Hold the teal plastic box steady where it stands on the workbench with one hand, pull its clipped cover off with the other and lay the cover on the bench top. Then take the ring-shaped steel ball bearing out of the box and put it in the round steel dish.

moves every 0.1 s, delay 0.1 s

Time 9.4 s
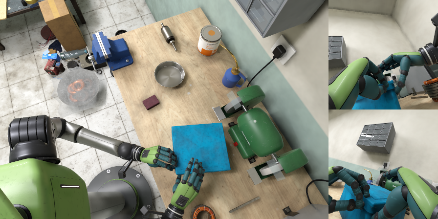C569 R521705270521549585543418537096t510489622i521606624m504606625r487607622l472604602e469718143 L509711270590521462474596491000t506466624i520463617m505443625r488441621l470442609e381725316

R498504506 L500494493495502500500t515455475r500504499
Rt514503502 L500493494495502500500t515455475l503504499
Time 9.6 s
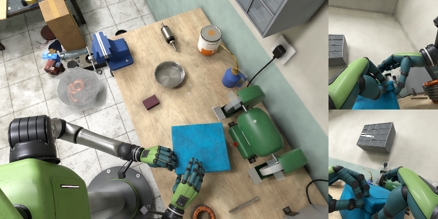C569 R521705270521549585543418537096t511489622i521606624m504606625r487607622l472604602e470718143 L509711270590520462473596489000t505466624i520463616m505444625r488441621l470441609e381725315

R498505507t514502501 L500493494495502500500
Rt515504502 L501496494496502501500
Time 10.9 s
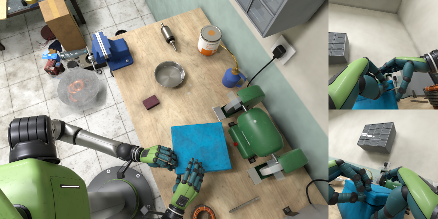C569 R522706269521549584543418538096t512489622i521606624m504606625r487607622l472604602e470718142 L508708270590519461472595484000t506464623i520463616m505442625r487440621l470440610e381725314

R498504504 L500501494504499501500
R499503500t510502500 L499504494508497501500
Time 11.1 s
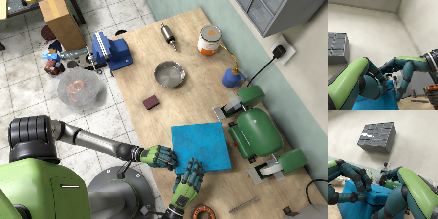C569 R521706269521550584543418538096t512489622i521606624m504606625r487607622l472604602e470718142 L509708270590520461472595484000t506464623i520463616m505442625r487440621l470440610e381725313

R499502499 L499505496510496501500l503504499
R499501499 L499505497511496501500t513459476l503503499
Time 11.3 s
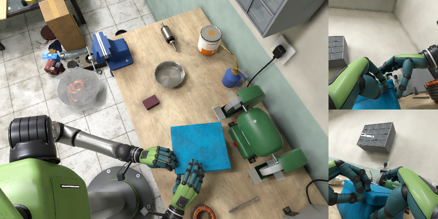C569 R522706268521549585543418537096t515490623i521606624m504606625r487607622l472604602e469718142 L508709270591523467473596491000t508464624i520463616m506441626r487440621l470441609e379726311

Rt503501500 L500505499512496501500t510472486i500493503m499508496r501500499l501498500
Rt500502500 L499505500510496501500t507497498i500477508m498495499r500494500l500492501
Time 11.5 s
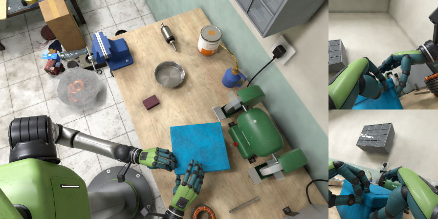C569 R522706268521548585543417536096t517490622i521606624m504606625r487607622l472604602e468718142 L508711269592526472472596499000t509463623i520463616m506440626r487440621l471442609e378726310

R501500501t498502500 L497504500506497501500t506515501i501468509m499490499r500489500l500486500
R503500500t502501500 L496503500t507520502i500474507m499489500r500490500l500490500
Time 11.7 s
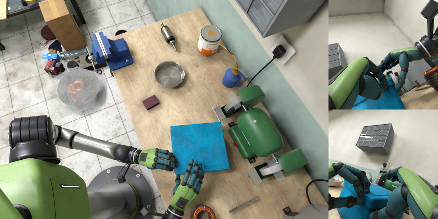C569 R521706268521547586543417535096t516490622i521606624m504606625r487607622l472604602e468719142 L508712270593529476472596505004t511462622i520450621m504436625r487435621l471436610e377726308

R504500500t498501500 L498501503500498500500t502517502i501483502r500493500l501491499
R504501501t500498501 L500501508500495500500t500506500
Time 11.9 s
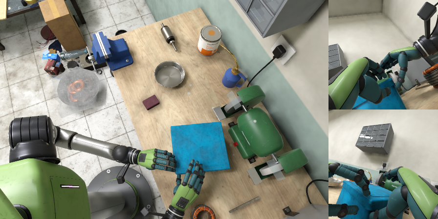C569 R522706268521547586544417534096t517491622i521606624m504606625r487607622l472604602e468719142 L507712270593529477471596506031t515477624i520433625m504428625r487428621l471429610e376725308

Rt495498501 L501500514500491500500i501496500
R500500500 L502500521500487499500
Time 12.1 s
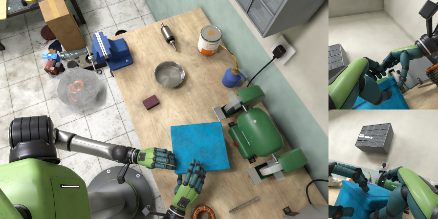C569 R523706269521547586544417534096t515489623i521606624m504606625r487607622l472604602e468719143 L507712272594529482471596504038t515480624i521427625m504426625r487426621l472425609e375726305

Rt501499500 L502501523501486499500
L503502523501486500500
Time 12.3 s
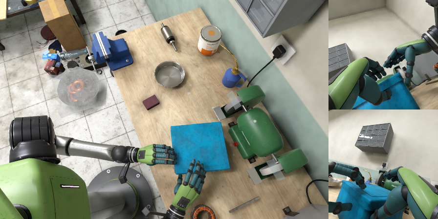C569 R523706269521547586544417534096t512489623i521606624m504606625r487607622l472604602e468719143 L508712278596528492472596501038t515479624i521427625m504426625r487426621l472425609e373726299

L503501522501486500500
L502501519500488500500
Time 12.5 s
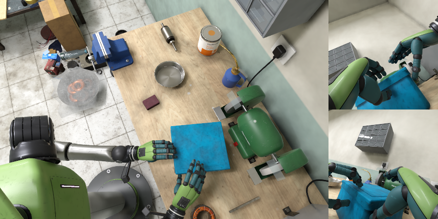C569 R523706269521547586544417534096t515488623i521606624m504606625r487607622l472604602e468719143 L508713282596529499471596500038t515479624i521427625m504426625r487426621l472425609e372726292

L501500511500493500500
L500500504
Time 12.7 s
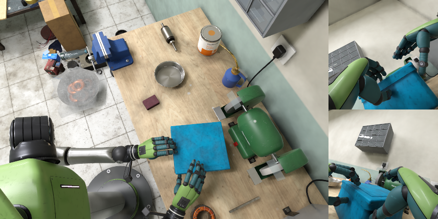C569 R523706268521547586544417534096t515488623i521606624m504606625r487607622l472604602e468719143 L509713287595529509472596497038t515479624i521427625m504426625r487426621l472425609e372726285

hold
L500500500
hold
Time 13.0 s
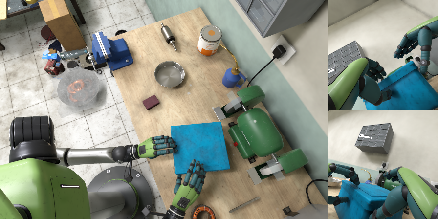C569 R523706269521547586544417534096t515488623i521606624m504606625r487607622l472604602e468719143 L509713288595529510472596497038t515479624i521427625m504426625r487426621l472425609e372726283

R500500501 L501500500
L502500501
R500500502 L502501501
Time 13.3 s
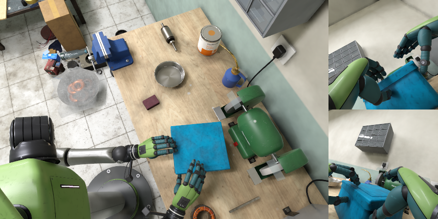C569 R523706269521547586544417534096t515488623i521606624m504606625r487607622l472604602e468719143 L509713288595529510472596497038t515479624i521427625m504426625r487426621l472425609e372726283

L502501501
hold
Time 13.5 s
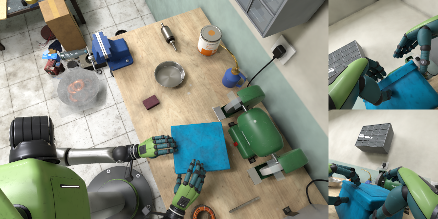C569 R523706269521547586544417534096t515488623i521606624m504606625r487607622l472604602e468719143 L509713288595529510472596497038t515480624i521427625m504426625r487426621l472425609e373726284

hold
Lt500497500i500502500m500503500r500503500l500504500
Lt500496500i500504500m500505500r500505500l500506500
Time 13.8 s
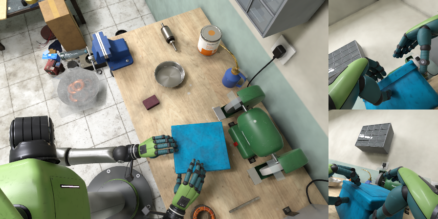C569 R523706269521547586544417534096t515488623i521606624m504606625r487607622l472604602e468719143 L509713288595529510472596497038t515480624i521427625m504426625r487426621l472425609e373727284

Lt500496500l501506500
Lt500496500i500504500m500505500r500505500l501506500
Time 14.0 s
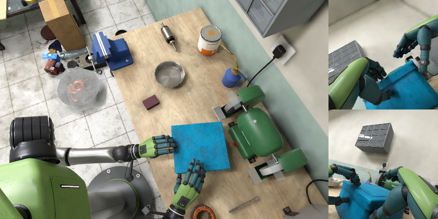C569 R523706269521547586544417534096t515488623i521606624m504606625r487607622l472604602e468719143 L509713288595529510472596497034t515478624i521429625m504429625r487429621l472428609e373727284

Lt500496500i500504500m500505500r500505500l500505500
Lt500496500m500505500r500505500l500505500
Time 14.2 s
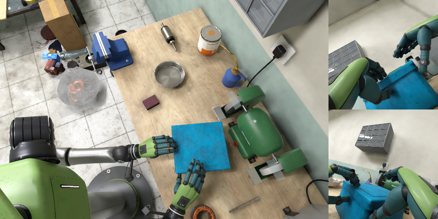C569 R523706269521547586544417534096t515488623i521606624m504606625r487607622l472604602e468719143 L509713288595529510472596497030t515476624i521431625m504432625r487432621l473432609e373727284

Lt500496500i500504500m500505500r500505500l500505500
Lt500495500i500504500m501500500r500505500l500505500
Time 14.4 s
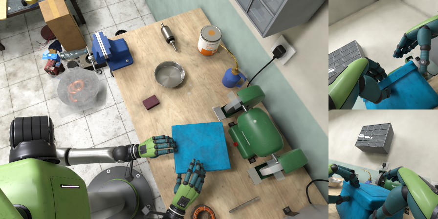C569 R523706269521547586544417534096t515488623i521606624m504606625r487607622l472604602e468719143 L509713288595529510472596497026t515475624i521434625m503434625r487435621l472435609e373727284

Lt500495500i500504500r501500500l500505500
Lt500494500i500499500r500499500l500505500
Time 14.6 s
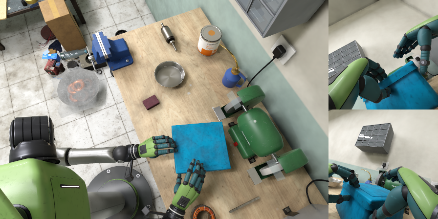C569 R523706269521547586544417534096t515488623i521606624m504606625r487607622l472604602e468719143 L509713288595528510472596497024t515474624i521435625m503435626r487437622l472438609e373727284

Lt500493500l500505500
Lt500493500l500505500
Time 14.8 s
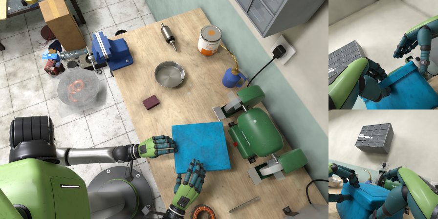C569 R523706269521547586544417534096t515488623i521606624m504606625r487607622l472604602e468719143 L509713288595529510472596497023t515473625i521435626m504434626r488436622l472441609e373727284

Lt500493500
Lt501488497i500506499m500504499r500503499l500493500
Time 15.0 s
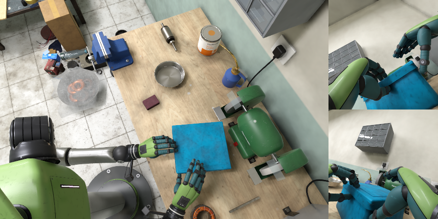C569 R523706269521547586544417534096t515488623i521606624m504606625r487607622l472604602e468719143 L509713288595529510471596497021t515469625i521434626m504434626r487435622l472445609e373727284

Lt503473489i499515496m500509497r501505498
Lt506459477i499523491m500513494r501507497
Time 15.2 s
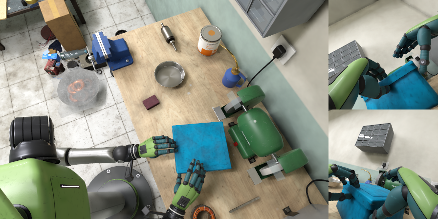C569 R523706269521547586544417534096t515488623i521606624m504606625r487607622l472604602e468719143 L509713288595529510471596497020t515468626i521434626m504434626r487435622l472446609e373727284

Lt505462480m500512495
Li499520492r500503499l501501500
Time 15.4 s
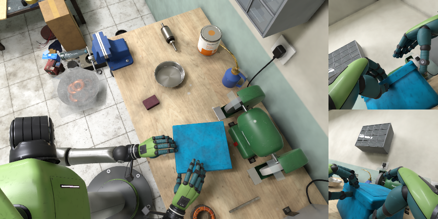C569 R523706269521547586544417534096t515488623i521606624m504606625r487607622l472604602e468719143 L509713288595529510471596497009t515461623i521437625m504436625r488438621l472438609e373727284

Lt505466481m500511496
Lt505465480i499521492l500502500
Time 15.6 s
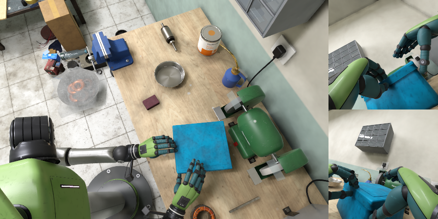C569 R523706269521547586544417534096t515488623i521606624m504606625r487607622l472604602e468719143 L509713288595529510471596497009t515461623i520437625m504437625r488438621l472439609e373727284

Lt506464479i500522492m501512496
Lt506463478i500522491l500501500
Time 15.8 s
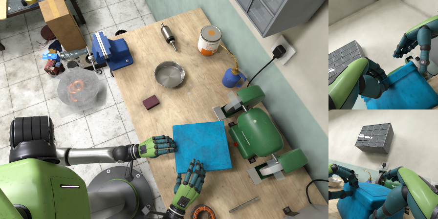C569 R523706269521547586544417534096t515488623i521606624m504606625r487607622l472604602e468719143 L509713288595529510471596497009t515461623i520437625m504437625r488438621l472440609e373727284

Lt506461477i499523491m501513495l500501500
L500500500t506460476i499524490m500514495r500504499
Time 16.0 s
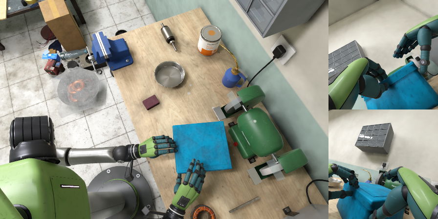C569 R523706269521547586544417534096t515488623i521606624m504606625r487607622l472604602e468719143 L509713288595529510472596497008t515461623i521437625m505437625r488438621l472440609e373727284

R500500501 L500497500
L500494500
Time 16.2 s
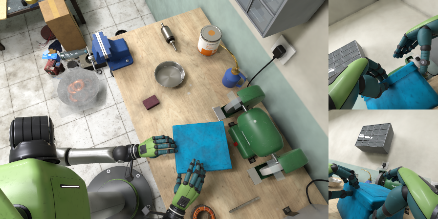C569 R523706269521547586544417534096t515488623i521606624m504606625r487607622l472604602e468719143 L509713288595529510472596497008t515460623i522438625m504437626r487438621l472441609e373727284

L499490500
L496486502
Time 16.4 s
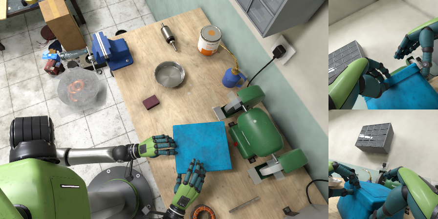C569 R523706269521547586544417534096t515487623i521606624m504606625r487607622l472604602e468719143 L509711288595529510471596496007t516462624i530441625m504439626r487439621l472441609e373727283

L489484507t506458474i490518492m500513494r501504499l500501500
L481485513500499499500
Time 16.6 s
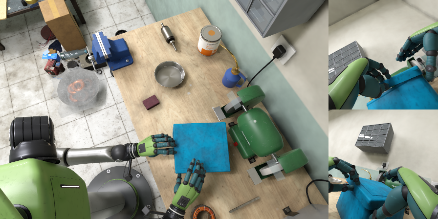C569 R523706269521547586544417534096t515487623i521606624m504606625r487607622l472604602e468719143 L509709289595529510471596497007t515462624i530443624m504438626r487438621l472441609e373726283

L472487521500497498500
R500499499 L465490527501496497500i494520491
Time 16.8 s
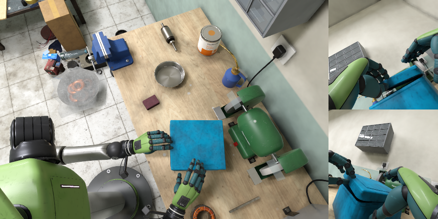C569 R523706269521547586544417534096t515488623i521606624m504606625r487607622l472604602e468719143 L503705292595528511472596496007t513462624i525441625m503437626r488437621l472442609e369725284

R500497497 L461493530501496498500
R501495494 L461497531500496499500
